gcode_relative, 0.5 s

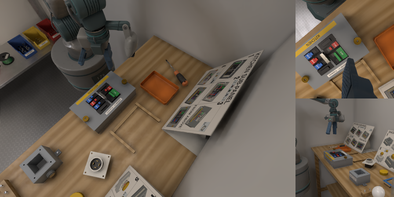R 412 -68 241, 0 0 -100, 79 61 0, 88. Base. Camera 781 -261 713, -30 34 -89, 76 65 -1

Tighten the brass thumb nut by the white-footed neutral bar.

G91 G1 X0.2 Y-1.4 Z0.0
